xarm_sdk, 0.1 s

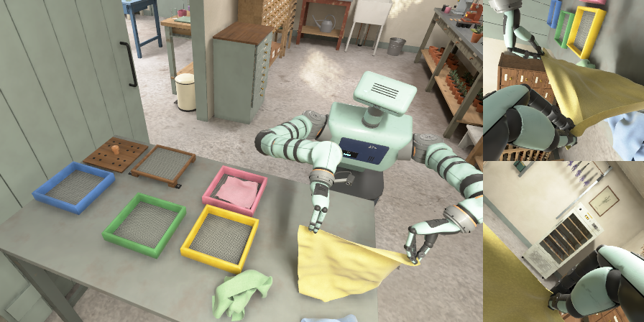R 731 -145 274, 43 -1 -91, 91 0 43, 0, tips 11 33 105, 16 42 105, 4 39 105. L 732 95 274, 50 1 -86, -8 100 -4, 0, tips 11 -37 105, 19 -40 105, 3 -43 106. Base. Camera 1230 -201 858, -74 -22 -63, -32 94 4
right.set_servo_cartesian([731.3, -145.1, 274.0, 154.8, 0.3, 89.8])
right.set_gripper_position(0)
right.move_thumb(11.0, 33.2, 104.8)
right.move_index(16.2, 41.6, 105.2)
right.move_middle(3.9, 38.8, 105.3)
left.set_servo_cartesian([732.4, 95.1, 273.6, -177.5, 30.1, -174.3])
left.set_gripper_position(0)
left.move_thumb(10.6, -36.9, 104.6)
left.move_index(19.1, -40.3, 104.9)
left.move_middle(3.0, -43.0, 105.9)
base.move(0.0, 0.0, 0.0)

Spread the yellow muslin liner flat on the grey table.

right.set_servo_cartesian([726.3, -154.4, 267.3, 155.0, 0.3, 89.7])
right.move_thumb(13.9, 49.1, 98.7)
right.move_index(16.3, 30.5, 100.5)
right.move_middle(3.8, 34.9, 103.0)
left.set_servo_cartesian([726.8, 88.7, 266.1, -177.4, 30.1, -174.2])
left.move_thumb(14.3, -52.0, 98.8)
left.move_index(16.3, -29.8, 100.4)
left.move_middle(4.0, -37.0, 103.0)
base.move(0.1, 0.1, 0.0)
